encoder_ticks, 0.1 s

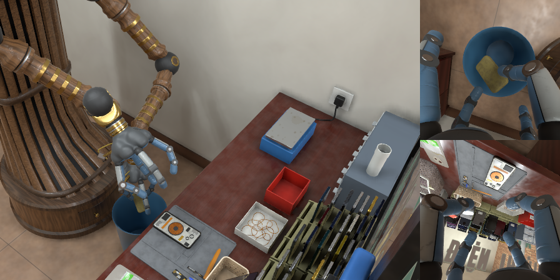R joints -42 47 53 119 -23 -98 -100, 801 -234 929, 74 1 -67, 25 93 28, 90, tips 0 -55 179, 55 0 178, 0 55 179, -55 0 179. L joints 39 43 -114 99 30 -73 137, 514 -13 414, 18 -10 -98, -51 -86 -1, 50, tips 0 34 178, 118 0 177, 1 -35 179, -116 0 177. Torso joints 148. Camera 1329 -858 1922, -36 61 -71, 82 57 8
1568,2586,2651,3404,1785,935,915,90,0,-55,179,55,0,178,0,55,179,-55,0,179,2494,2537,751,3179,2387,1217,3601,50,0,34,178,118,0,177,1,-35,179,-116,0,177,148

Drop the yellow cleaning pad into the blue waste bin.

1568,2586,2651,3404,1785,935,915,90,0,-55,179,55,0,178,0,55,179,-55,0,179,2499,2539,753,3196,2389,1204,3603,65,0,44,178,133,0,169,1,-45,179,-132,0,168,148
